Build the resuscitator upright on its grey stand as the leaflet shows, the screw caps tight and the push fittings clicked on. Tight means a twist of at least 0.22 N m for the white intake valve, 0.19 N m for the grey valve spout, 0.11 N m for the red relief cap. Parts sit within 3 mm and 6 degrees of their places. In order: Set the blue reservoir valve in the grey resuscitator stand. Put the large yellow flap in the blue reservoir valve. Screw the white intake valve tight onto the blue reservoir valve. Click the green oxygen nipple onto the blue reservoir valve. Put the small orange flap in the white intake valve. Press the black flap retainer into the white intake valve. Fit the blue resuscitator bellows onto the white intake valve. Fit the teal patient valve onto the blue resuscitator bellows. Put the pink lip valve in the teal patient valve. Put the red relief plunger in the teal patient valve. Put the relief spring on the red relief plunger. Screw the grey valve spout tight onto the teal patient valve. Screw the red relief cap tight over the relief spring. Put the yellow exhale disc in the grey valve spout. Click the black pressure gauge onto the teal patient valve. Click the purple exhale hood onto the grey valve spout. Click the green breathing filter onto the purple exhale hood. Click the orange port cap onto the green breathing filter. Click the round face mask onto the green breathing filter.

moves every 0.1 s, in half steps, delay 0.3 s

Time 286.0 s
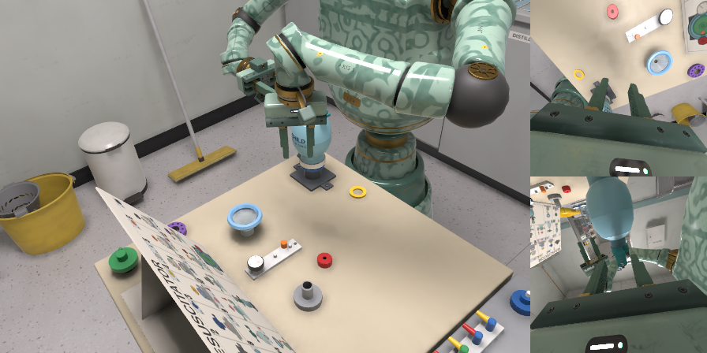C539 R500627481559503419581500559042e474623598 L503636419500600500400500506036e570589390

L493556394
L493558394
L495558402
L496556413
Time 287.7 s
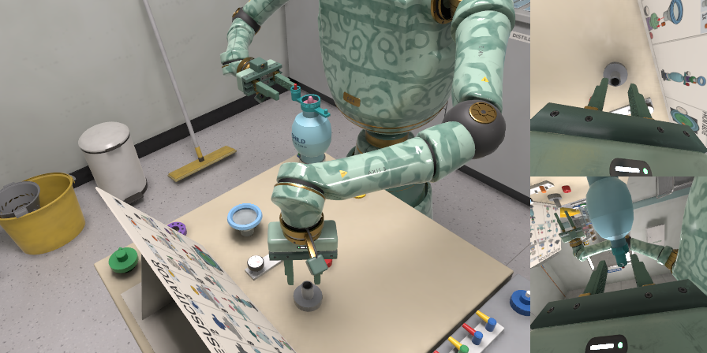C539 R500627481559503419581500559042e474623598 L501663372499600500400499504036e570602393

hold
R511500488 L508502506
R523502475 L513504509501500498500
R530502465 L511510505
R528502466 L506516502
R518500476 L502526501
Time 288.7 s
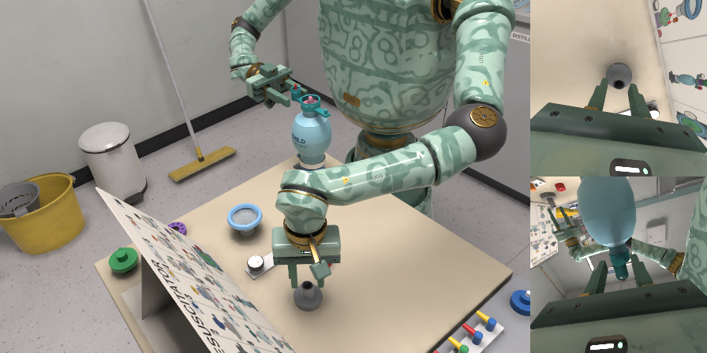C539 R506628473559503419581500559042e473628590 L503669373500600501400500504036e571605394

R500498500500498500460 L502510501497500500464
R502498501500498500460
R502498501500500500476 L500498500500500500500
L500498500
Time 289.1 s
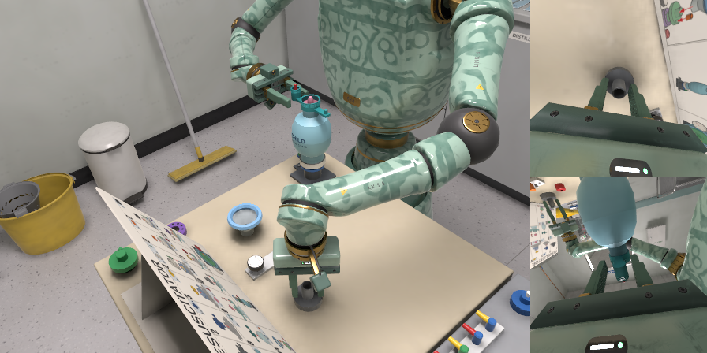C539 R506628473559503419581500559024e473628589 L503674373500600500400500504034e571607395

hold
L502492501
L501482506500498500500
L502456531500482500500
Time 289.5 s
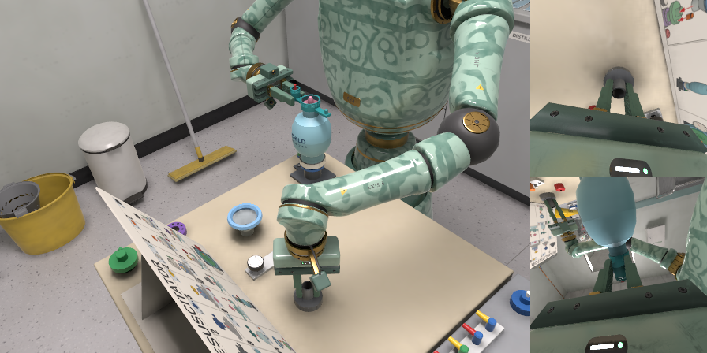C539 R506628473559503419581500559021e473628589 L503674373500600500400500504020e571607395

L504430562500466500500
L506418586501456498500
L508418597504448498500
L507418602504444498500
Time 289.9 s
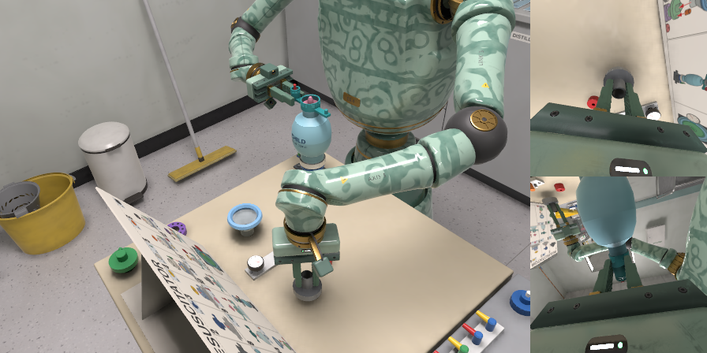C539 R506628473559503419581500559021e473628589 L503666380499600499400499491020e574604393

L508420605502442497500
L507424609502442497500
L508424612501442498500
L507424609501442498500
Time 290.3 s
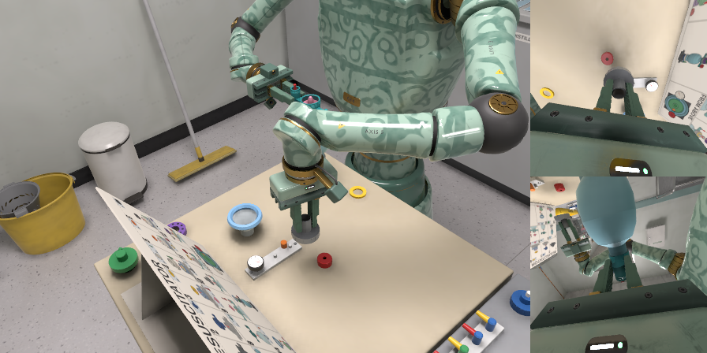C539 R506628473559503419581500559021e473628589 L504648400500600499412499453020e576595390

L508422607502442497500
L508420605504444498500
L506418604501444498500
L508418605501444498500
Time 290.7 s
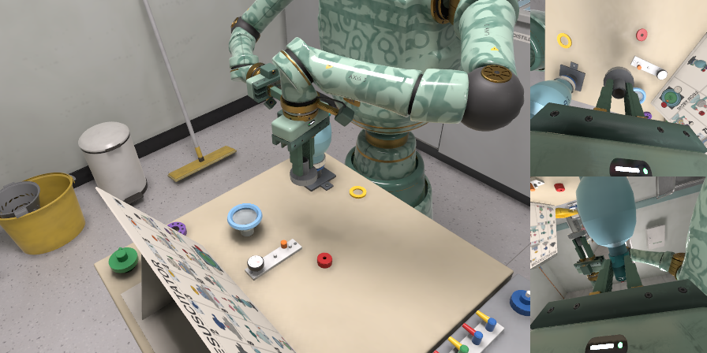C539 R506628473559503419581500559021e473628589 L505632423500600499439499421020e569582389

L508422605501444498500
L508442605501444498500
L507470599501446498500
L505500578500456500500
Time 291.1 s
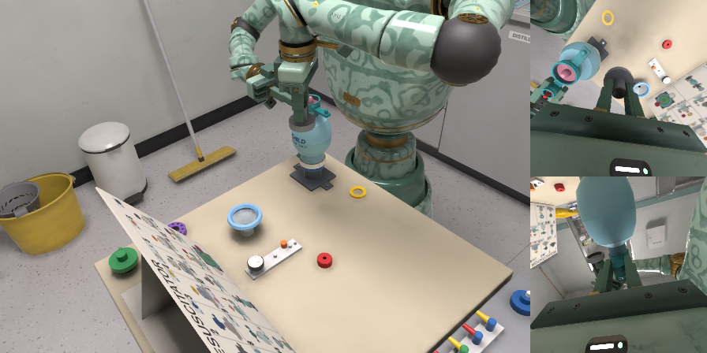C539 R506628473559503419581500559021e473628589 L507615445500600499476499403020e558563395

L503518554502470501500
L502516528503484500500
L502506511
hold
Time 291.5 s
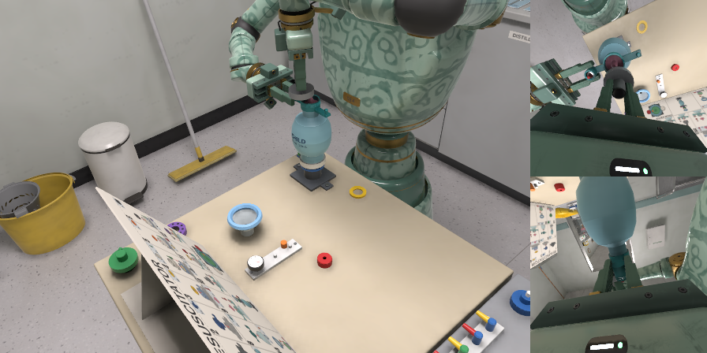C539 R506628473559503419581500559021e473628589 L507614462500600499508499400020e549554403

hold
hold
hold
L501500498
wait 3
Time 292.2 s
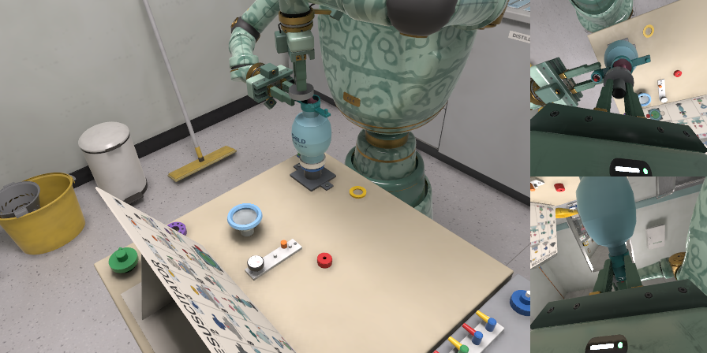C539 R506628473559503419581500559021e473628589 L508615463501600500510500401020e548554404

L513502502499500502500
L525504503
L526504502e509506491
L519506501
L510508500
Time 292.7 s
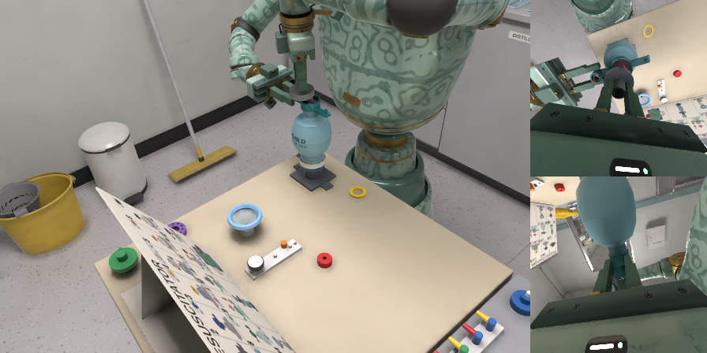C539 R506628473559503419581500559021e473628589 L509615463500600500510500401020e549554403

L503508500
L502510501
L502512501
L500512500
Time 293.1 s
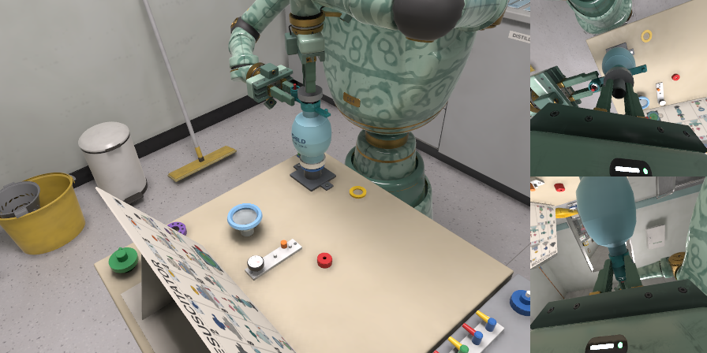C539 R506628473559503419581500559021e472628589 L512617463500600500510500401020e550555402

L500510500500508500500
L502506501500544500500
L502504501500584500500
L502504501500604500500e493554492
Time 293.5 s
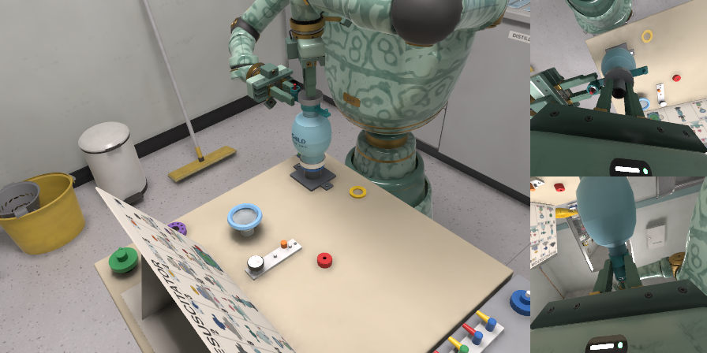C539 R506628473559503419581500559021e472628589 L512619463500600500510500400020e549557402

L502504501500606500500
L502504501500608500500
L502504501500608500500
L500504500500608500500e494552501
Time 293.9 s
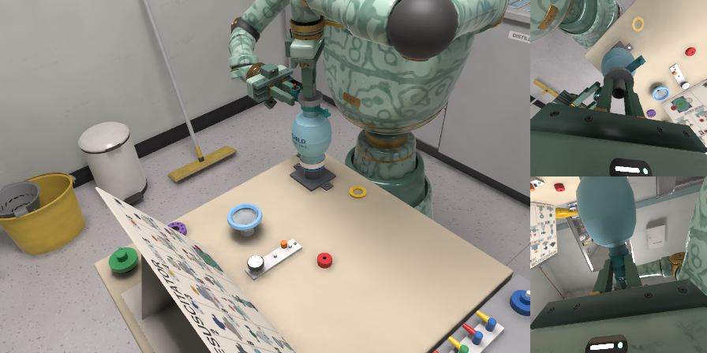C539 R506628473559503419581500559021e472628589 L512619463500600500451499413020e548566401

L501504498500610500500
L503504500500608500500
L502504501500606500500e494550508
L500504500500608500500
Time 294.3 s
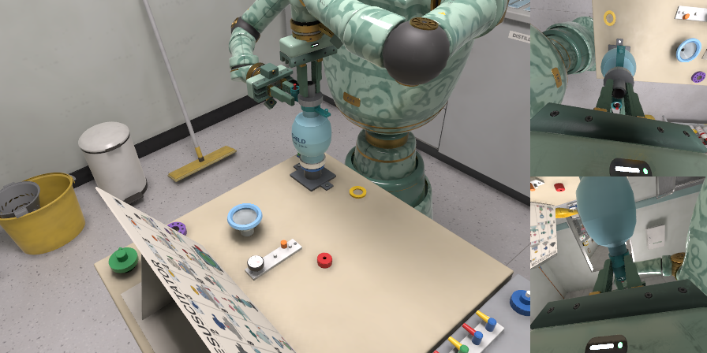C539 R506628473559503419581500559021e473628589 L512619464500600500404500474020e547575401

L500502500500610500500
L501502498500608500500e498520503
L501502498499608502500e500504500
L500502500499608502500e500498500
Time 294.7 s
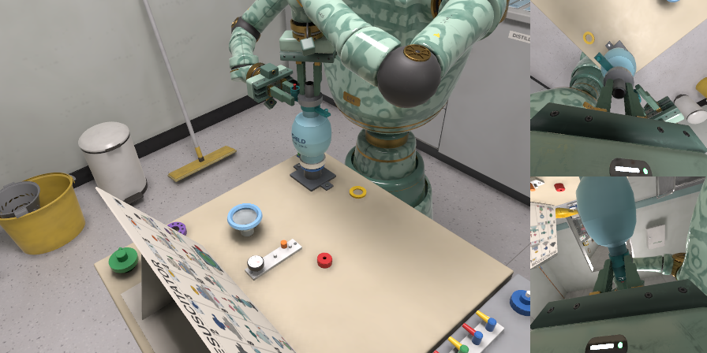C539 R506628473559503419581500559021e473628589 L513619464500600500418500558020e546584402

L500502500500610500500e499504502
L500502500500608500500e499504502
L500502500499608502500e500502500
L500502500499608502500e502504501
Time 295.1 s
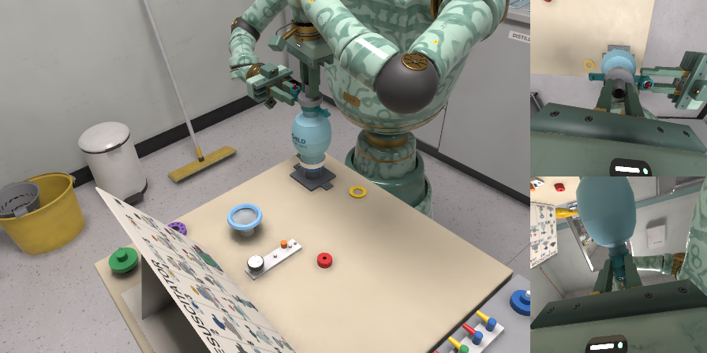C539 R506628473559503419581500559021e473628589 L513619463500600500475500597020e545584402

L500502500500608500500e502504501
L500502500500608500500e500502500
L500502500500600500500e498498499
L500502500500564500500
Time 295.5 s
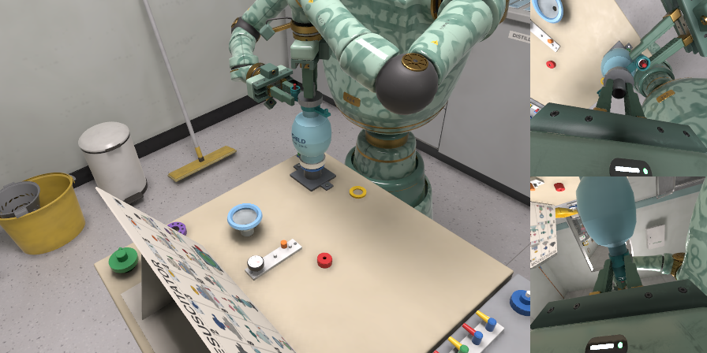C539 R506628473559503419581500559021e473628589 L513620463500600500551500586020e546585402

L500502500500526500500
hold
hold
L502502501500500500510
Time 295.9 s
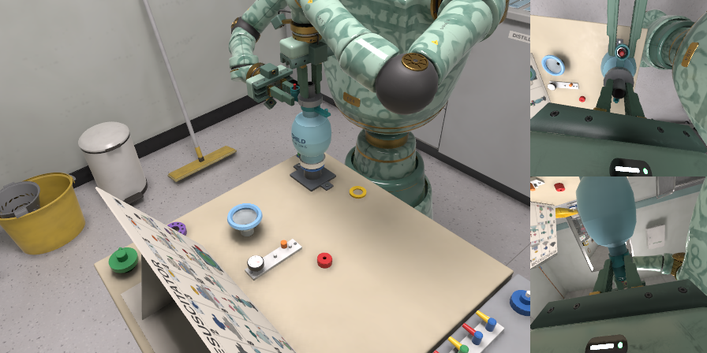C539 R506628473559503419581500559021e473628589 L513620463500600500590500544020e545585402

L502502501500500500509
hold
hold
L500498500499492502500
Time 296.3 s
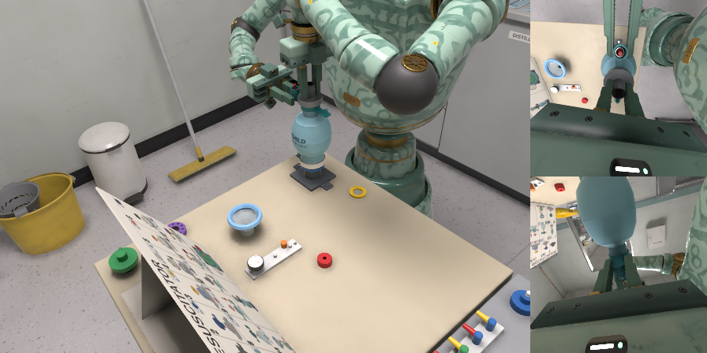C539 R506628473559504419581500559021e472628589 L513620463500600500590500543029e546585402

L500498500500456500500
L500498500500416500500
L502500501500396500500
L502500501500394500500
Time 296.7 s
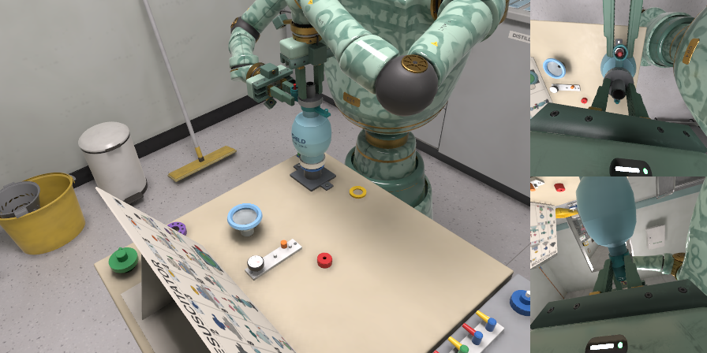C539 R506628473559504419581500559021e472628589 L513620463500600500584500555029e546583402

L500498500500392500500
L500498500500394500500
L500498500500394500500e506460499
L502498501500394500500
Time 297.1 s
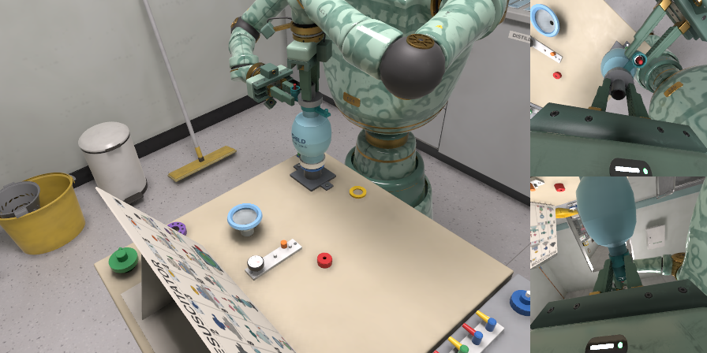C539 R506628473559504419581500559021e472628589 L513620463500600500531500595029e547573401

L502500501500394500500
L502500501500394500500
L500498500500394500500
L500498500502394501500
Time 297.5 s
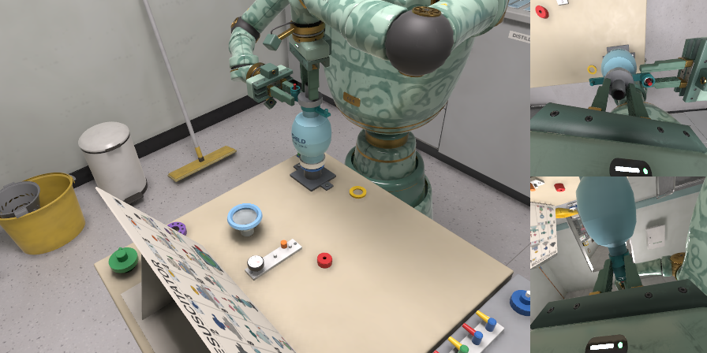C539 R506628473559503419581500559021e473628589 L513620463500600499453500588029e548563401

L500498500500394500500
L503498500500392500500e506462509
L502498501500392500500
L502500501500394500500
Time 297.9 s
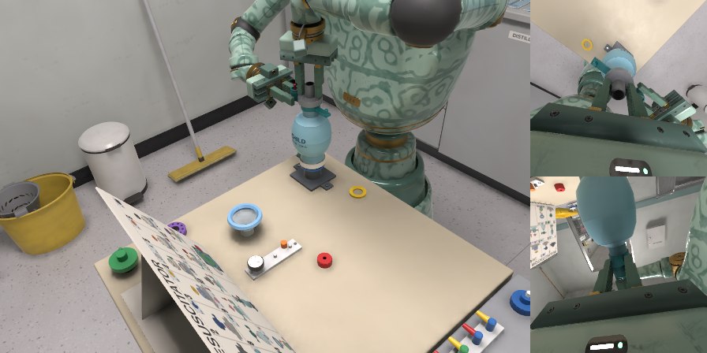C539 R506628473559503419581500559021e473628589 L513620463500600500402500520029e550553403

L500500500500396500500
L500500500500394500500
L500498500502392501500
L500498500502392501500
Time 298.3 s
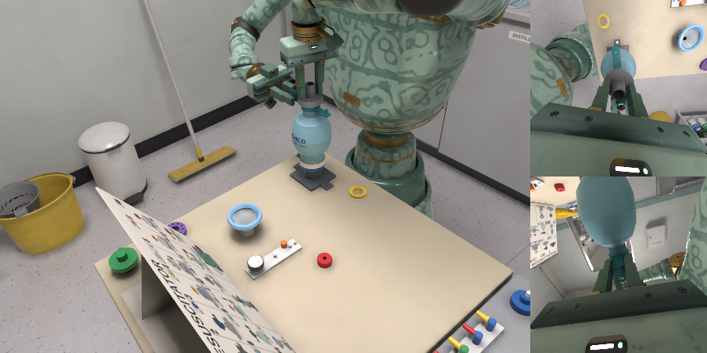C539 R506628473559503419581500559021e473628589 L513620463500600499412499452029e551544406

L502498501501394498500
L502498501501400498500
L500500500500438500500
hold
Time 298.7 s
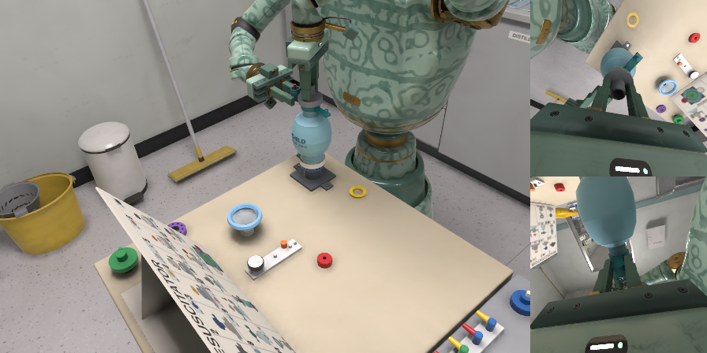C539 R506628473559503419581500559021e473628589 L513620463500600500483500401029e552535411

hold
L502498501500502500471
hold
L502500501500500500500
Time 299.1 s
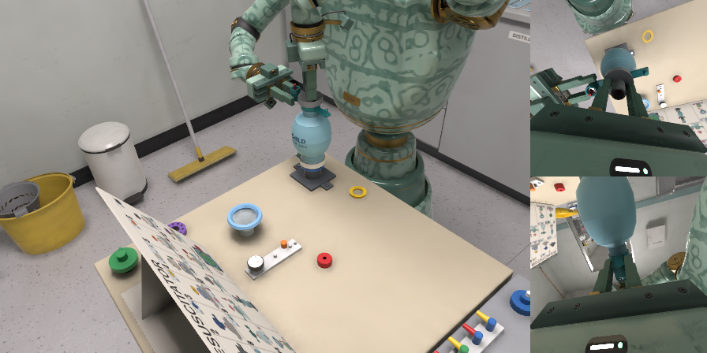C539 R506628473559503419581500559021e473628589 L513620463500600500510500401029e552531413

hold
L500498500500508500500
L500500500500544500500
L502500501500584500500
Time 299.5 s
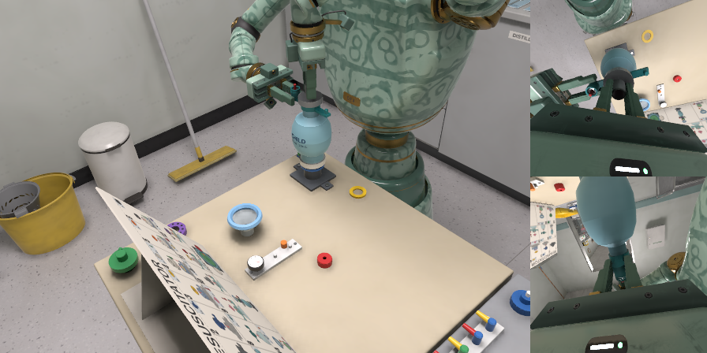C539 R506628473559503419581500559021e473628589 L513620463500600500510500401021e552531413

L503500500500604500500
L501500498500606500500
R500500500 L500500500500606500500
L502500501500608500500
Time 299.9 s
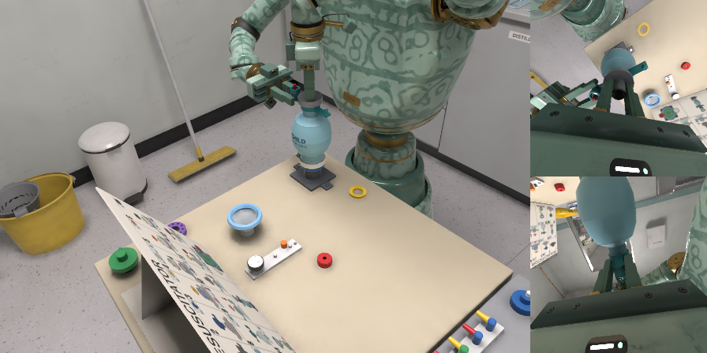C539 R506628473559503419581500559021e473628589 L513620463500600500460500408021e552538409

L502500501499608502500
L502500501499606502500
L500500500500606500500
L500500500500608500500
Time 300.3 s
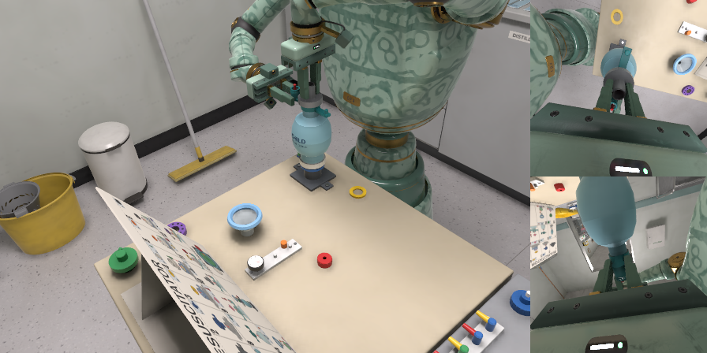C539 R506628473559503419581500559021e473628589 L513620463500600500406500465021e550548404

L500500500500606500500
L503498500499606502500
L502500501499608502500
L500500500500606500500
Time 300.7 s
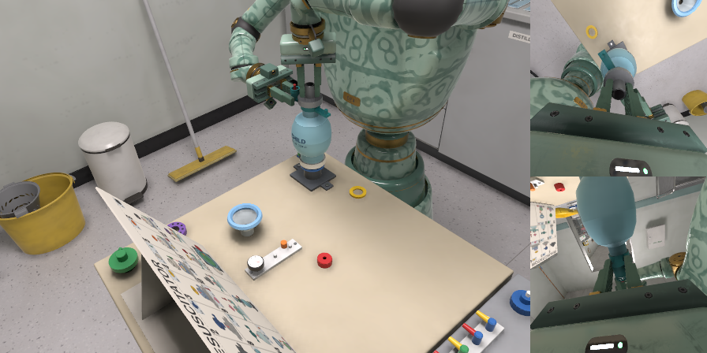C539 R506628473559503419581500559021e473628589 L513620463500600500409500541021e549557402

L500498500500606500500
L502498501500606500500
L502500501500606500500
L502500501500608500500e494552501
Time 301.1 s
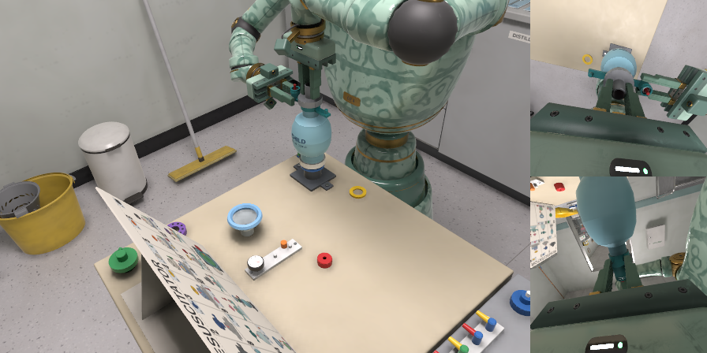C539 R506628473559503419581500559021e473628589 L513620463500600500457500590021e548566401

L500498500500606500500
L502498501500608500500
L502498501502606501500
L502498501502598501500
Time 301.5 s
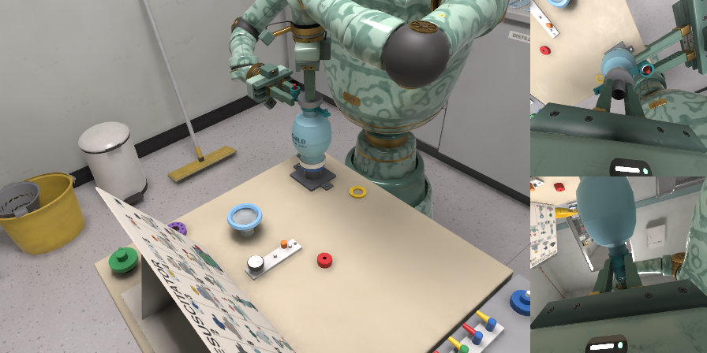C539 R506628473559503419581500559021e473628589 L513621463500600500534500594021e547576401

L502498501500560500500
L502498501500522500500
hold
hold
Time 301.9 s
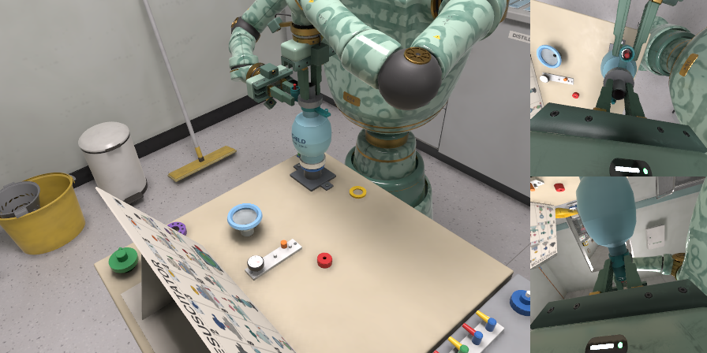C539 R506628473559503419581500559021e473628589 L513621463500600500589500545021e546584402

L500498500500500500510
L500498500500500500508
L502498501
hold
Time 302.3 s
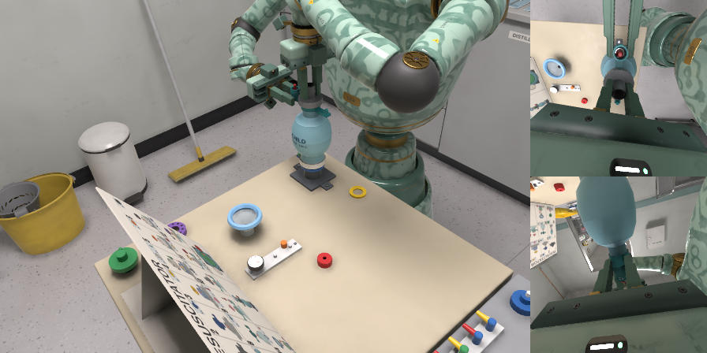C539 R506628473559503419581500559021e473628589 L513621463500600500590500543023e546584402

L500500500500492500500
L500500500500456500500e502490497
L500500500500416500500
L502498501500398500500
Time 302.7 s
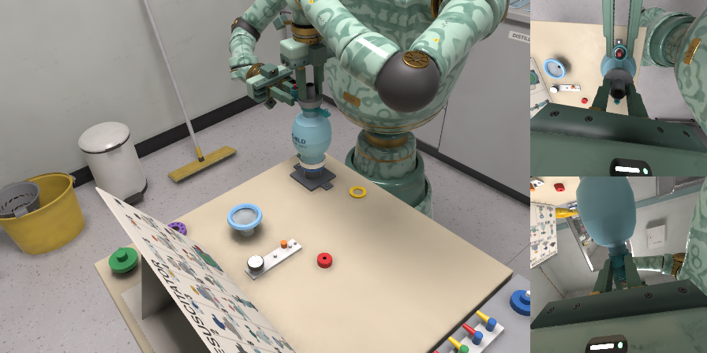C539 R506628473559503419581500559021e473628589 L513621463500600500587500549029e546583402

L502498501500394500500
L502498501500392500500e505462494
L500500500500394500500
L500500500500394500500
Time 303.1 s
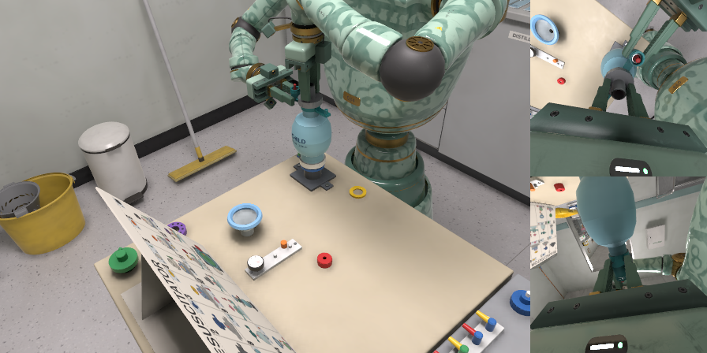C539 R506628473559503419581500559021e473628589 L513620463500600499530501595029e547575401

L500498500500394500500
L502498501502394501500
L500498500502394501500
L500498500500394500500
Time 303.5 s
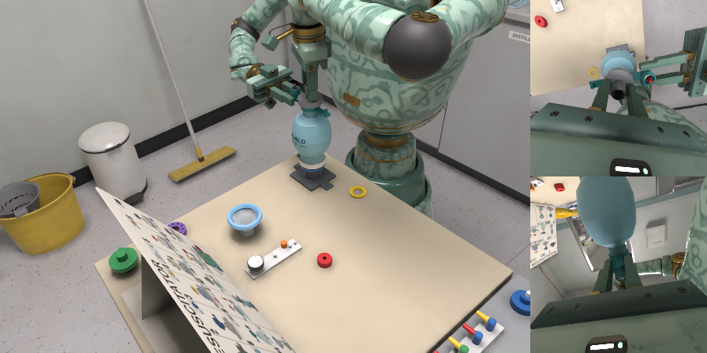C539 R506628473559503419581500559021e473628589 L513621463500600500453500588029e548566401

L500498500500394500500
L502500501500396500500
L502500501501394498500e506460509
L500498500501394498500
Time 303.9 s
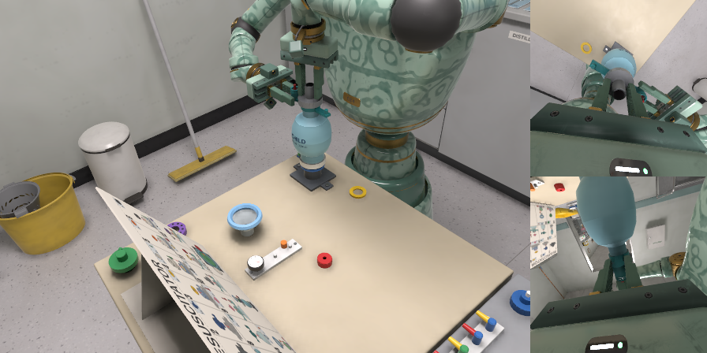C539 R506628473559503419581500559021e473628589 L512620463499600500407499538029e549556402

L500498500500394500500
L502500501500394500500
L500500500500394500500
L500498500500394500500
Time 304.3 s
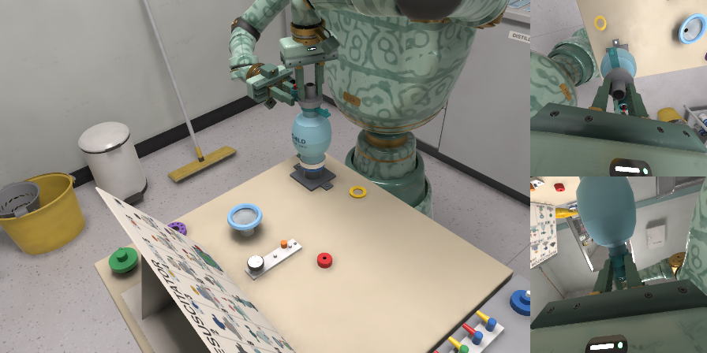C539 R506628473559503419581500559021e473628589 L513621463500600500408500461029e550547405

L500498500500392500500
L502498501500394500500
L502498501502402501500
L500500500502438501500
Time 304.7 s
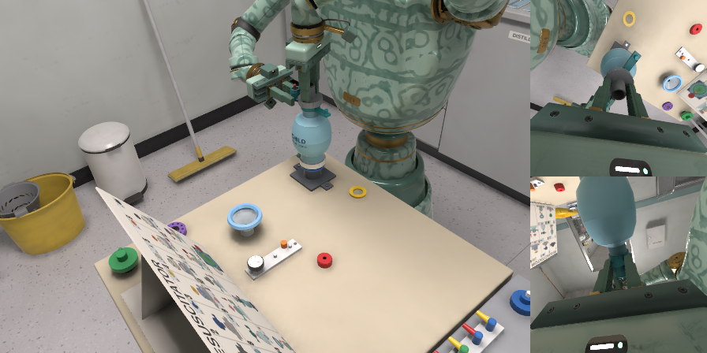C539 R506628473559503419581500559021e473628589 L512621463500600499473499404029e551537410

L501500498
hold
L502498501500500500471
hold
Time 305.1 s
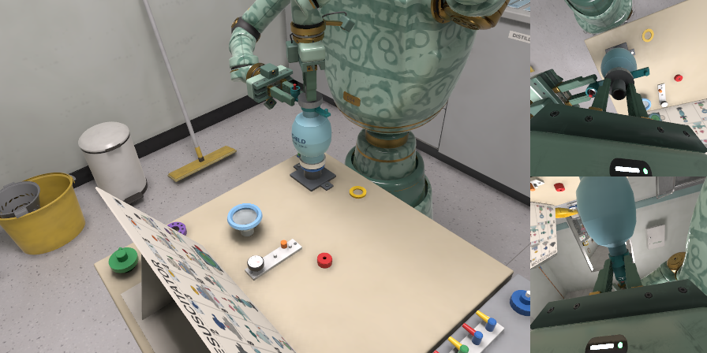C539 R506628473559503419581500559021e473628589 L513621463499600500510500401029e552531414

L500500500
hold
L500500500500508500500
L500500500500548500500
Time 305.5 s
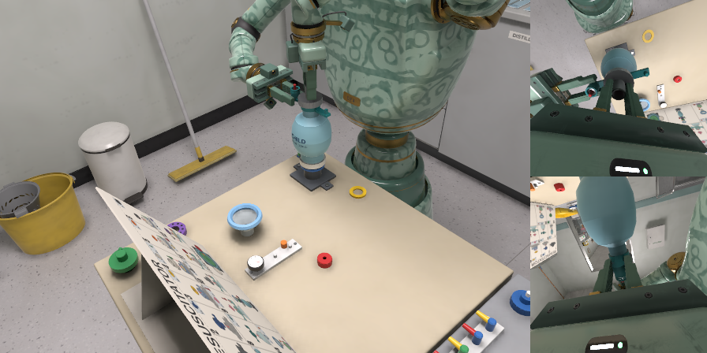C539 R506628473559503419581500559021e473628589 L513620463499600500511500401021e552531414

L502500501500588500500
L501500498500608500500
L502500501500610500500
L502500501498612499500
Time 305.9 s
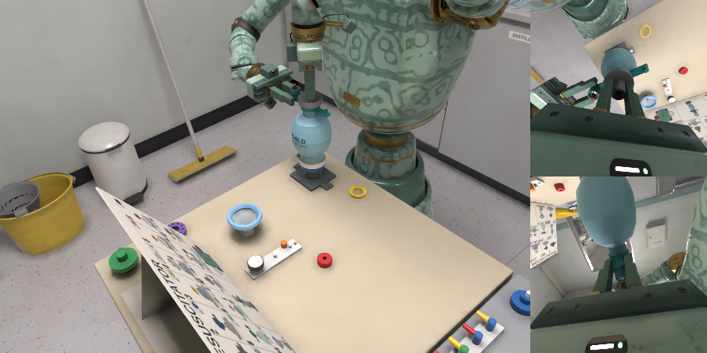C539 R506628473559503419581500559021e473628589 L513620463499600500468500405021e552535410

L502500501497612500500
L500500500500612500500
L500500500500612500500
L502500501499610502500
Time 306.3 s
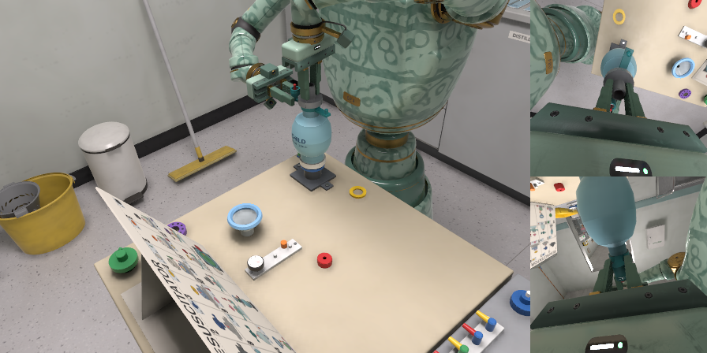C539 R506628473559503419581500559021e473628589 L513621463500600500413500451021e550546405

L502500501499610502500
L502500501500610500500
L500500500500612500500
L500500500499612502500e493554492
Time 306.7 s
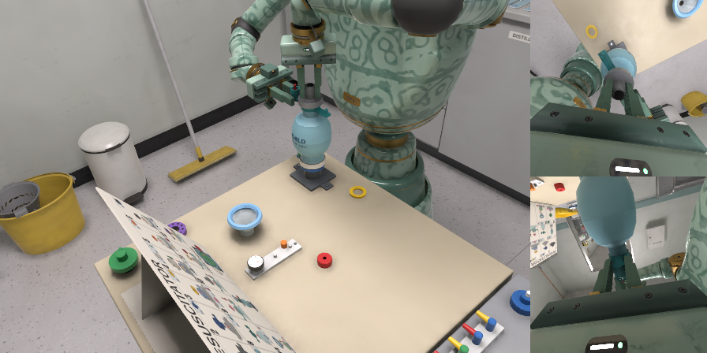C539 R506628473559503419581501559021e473628589 L513621463500600500405500531021e549556402

L502500501499612502500
R502498501501500498500 L502500501500612500500
L502500501502612501500
L502500501502612501500
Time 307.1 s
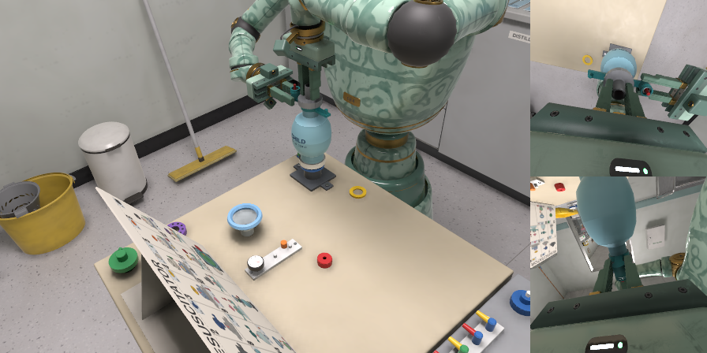C539 R506628473559503419581501559021e472628589 L513621463500600499459501591021e548566401

L500500500499610502500
R500500500 L500500500499610502500
L502500501500606500500e495550506
L502500501500584500500
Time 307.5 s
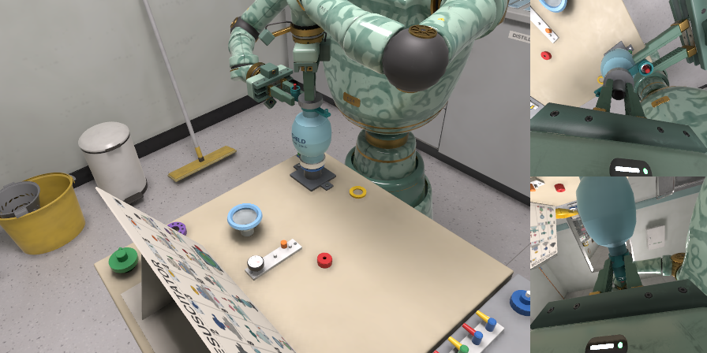C539 R506628473558504419581500559021e472628589 L512621463500600500549500587021e547576401

L502500501500556500500
L503500502500534500500
L503500502500524500500
L502500504500514500500
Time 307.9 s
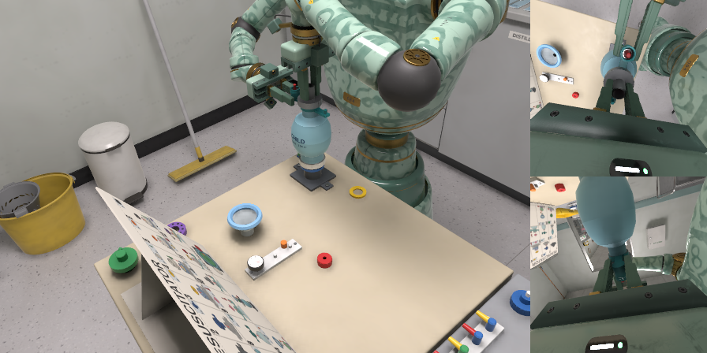C539 R507628473559503419581500559021e473628590 L512621463500600500585500553021e546584402

hold
hold
L503500502500502500510
L503500502500502500508
